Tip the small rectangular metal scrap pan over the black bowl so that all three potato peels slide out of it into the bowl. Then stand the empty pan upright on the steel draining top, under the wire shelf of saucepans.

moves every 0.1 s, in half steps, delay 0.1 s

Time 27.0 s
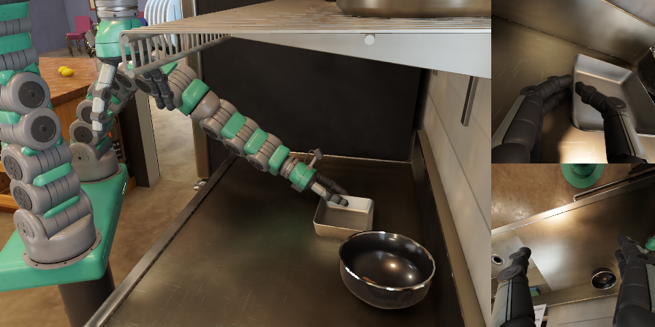C525 R452545402500600500551500586126t500425646i512574647m488574647e398481434 L557627463581542460470472409002t500510645i512491645m488489645e452558501

Lm500497501
Li500497501m500499501
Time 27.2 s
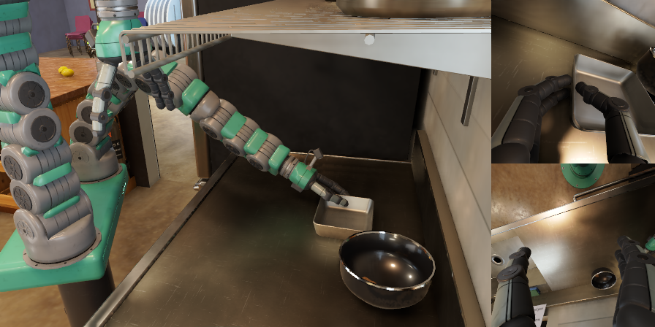C525 R452545402500600500551500586126t500425646i512574647m488574647e398481434 L557627463581542460470472409009t500513645i512488646m488487646e452558501

L499500502t500503500i500497500m500498500
L488494506t500504500i500496500m500497500
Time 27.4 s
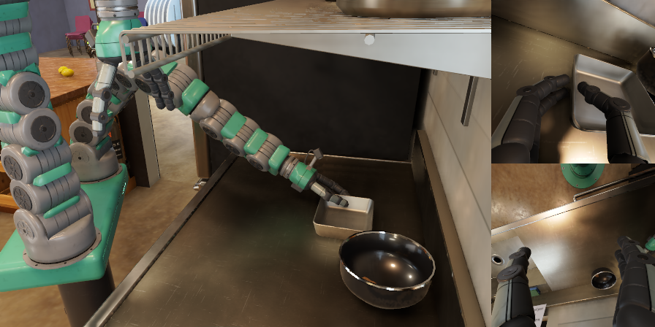C525 R452545402500600500551500586126t500425646i512574647m488574647e398481434 L557627463581542460470472409013t500515646i512486646m488485646e452558501

L476486511t500502500i500498500m500498500
L458472521t500506500i500493500m500494500
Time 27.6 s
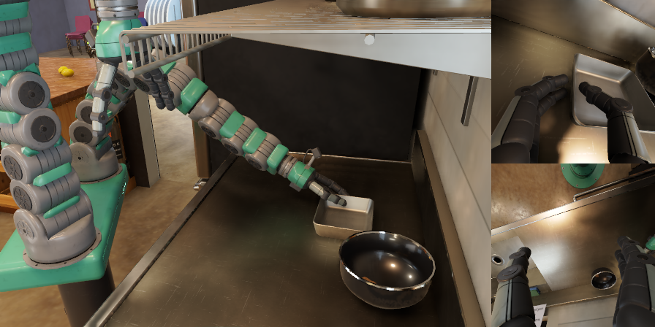C525 R452545402500600500551500586126t500425646i512574647m488574647e398481434 L555626464581542460470472409017t500518646i512484646m488483646e451557501

L445462528t500502500i500497500m500498500e458444505
L436452529t500507500i500493500m500493500e450434511
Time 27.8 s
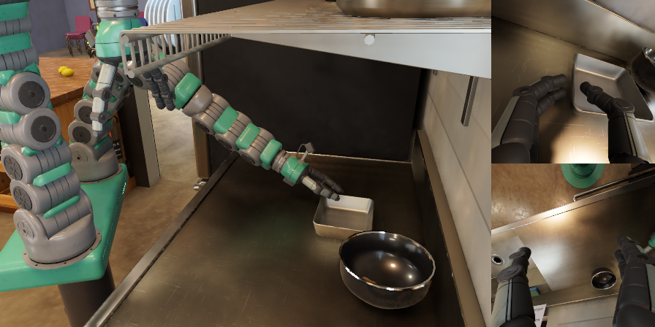C525 R452545402500600500551500586126t500425646i512574647m488574647e398481434 L550622467581542460469472409022t500520646i512481646m488481646e447554501

L432448531t500510500i500489500m500489500e442432515
L439444528t500515500i500485500m500484500
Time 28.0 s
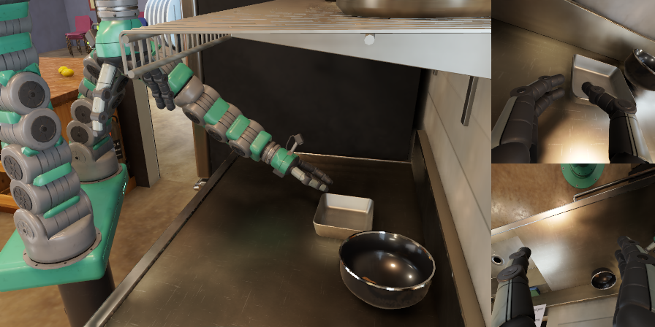C525 R452545402500600500551500586126t500425646i512574647m488574647e398481434 L543617470581542460469472409028t500524646i512478646m488478646e442547502

L447446525t500517500i500483500m500483500
L458458521t500512500
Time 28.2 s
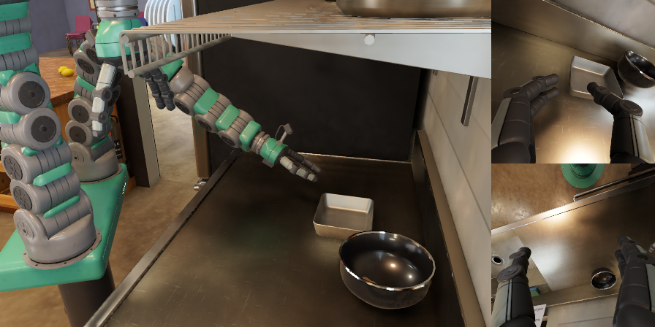C525 R452545402500600500551500586126t500425646i512574647m488574647e398481434 L537611473581541459469472409047t500533646i512469647m488468647e436540504

L470464515
L482478506
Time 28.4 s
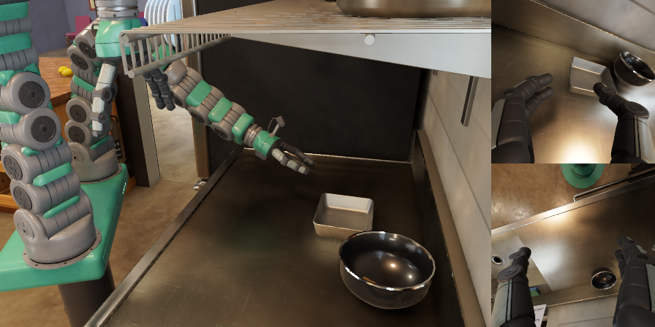C525 R452545402500600500551500586126t500425646i512574647m488574647e398481434 L533607475581542460469472409063t500541646i512461647m488461647e431535506

hold
hold
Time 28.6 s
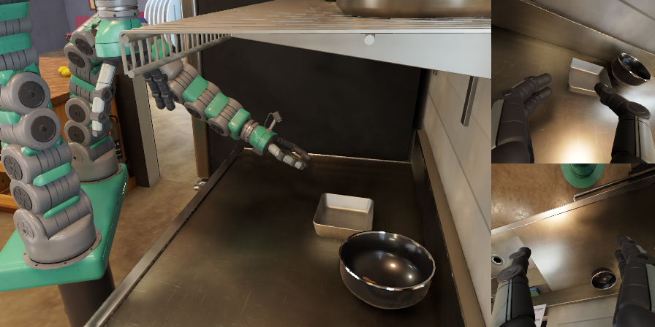C525 R452545402500600500551500586126t500425646i512574647m488574647e398481434 L531605476581542460469472409065t500542646i512460646m488460646e429532507

hold
hold
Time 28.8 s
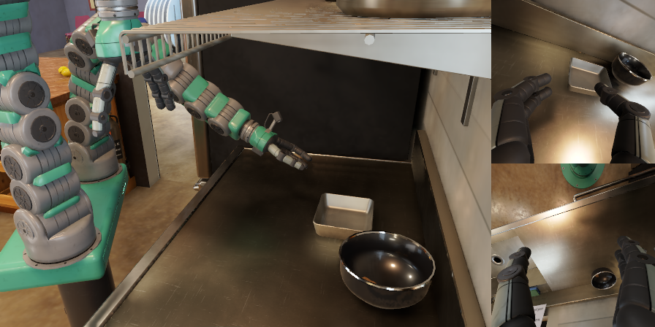C525 R452545402500600500551500586126t500425646i512574647m488574647e398481434 L531605476581542460470472409065t500542646i512460646m488459646e429532507

hold
hold
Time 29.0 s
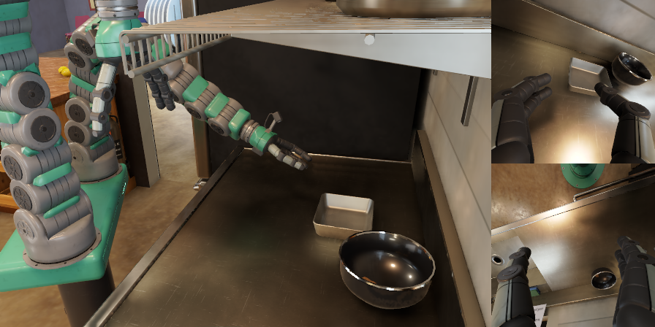C525 R452545402500600500551500586126t500425646i512574647m488574647e398481434 L531605476581542460470472409065t500542646i512460646m488459646e429532507

hold
hold
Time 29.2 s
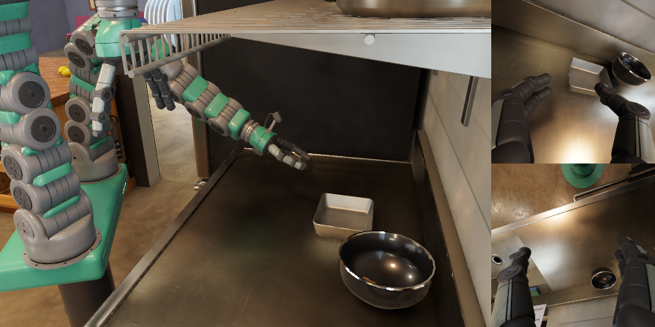C525 R452545402500600500551500586126t500425646i512574647m488574647e398481434 L531605476581542460470472409065t500542646i512460646m488459646e429532507

hold
hold
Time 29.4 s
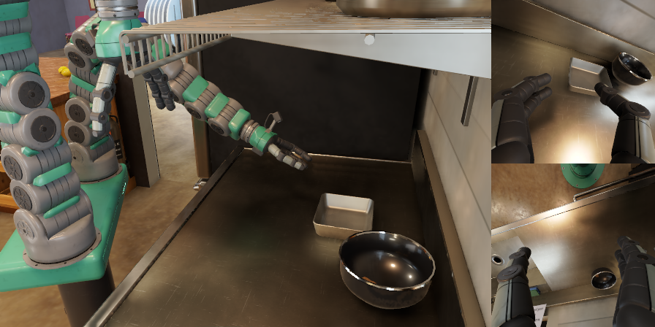C525 R452545402500600500551500586126t500425646i512574647m488574647e398481434 L531605476581542460470472409065t500542646i512460646m488459646e429532507

done
